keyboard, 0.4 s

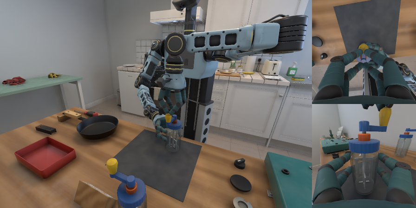R 72 335 512, 43 0 -90, -90 0 -43, 56, tips 19 -35 130, 19 37 131, -19 37 131, -19 -35 131. L 58 215 484, -2 100 -2, -82 0 58, 2, tips 19 8 130, 19 -10 130, -19 -8 131, -19 4 131. Base. Camera 410, 0 37 93, 100 -1 0

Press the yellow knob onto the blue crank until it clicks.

R> x15 L> a2 r16 s3 x2
